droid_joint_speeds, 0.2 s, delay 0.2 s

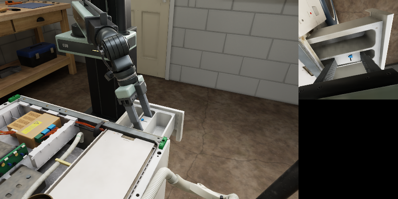R joints -46 98 15 -76 134, 479 534 -10, -1 35 -93, -100 0 1, 69. Torso joints 541. Camera 1009 766 426, -79 -32 -52, -39 92 2

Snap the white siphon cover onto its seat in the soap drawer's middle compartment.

[0.00, 0.001, 0.00, -0.01, 0.00, 0.46, -0.012]
